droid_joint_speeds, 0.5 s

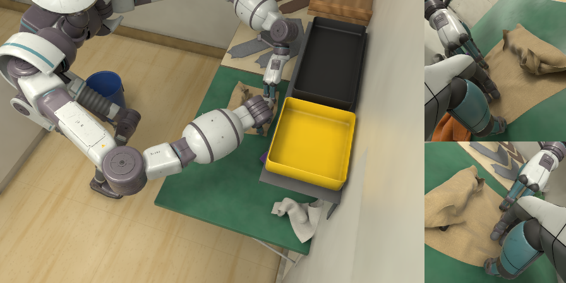R joints 119 30 -85 82 104 -55 -47, 839 35 823, 15 4 -99, 0 100 4, 37, tips 21 26 154, 30 84 155, 6 83 155. L joints 120 48 -88 83 117 -62 -67, 835 198 822, 14 -2 -99, 1 100 -2, 38, tips 21 -26 154, 30 -84 155, 6 -85 154. Torso joints 285. Base. Camera 931 -805 1918, -19 53 -83, 95 32 -1

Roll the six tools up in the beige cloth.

[0.00, 0.00, 0.00, 0.00, 0.00, 0.00, 0.00, 0.85, -0.001, 0.013, -0.001, 0.000, -0.015, 0.000, 0.000, -0.018, -0.001, 0.00, 0.00, 0.00, 0.00, 0.00, 0.00, 0.00, 0.83, 0.001, -0.011, 0.000, 0.000, 0.015, 0.000, 0.000, 0.015, 0.000, 0.000, 0.000, 0.000, 0.000]
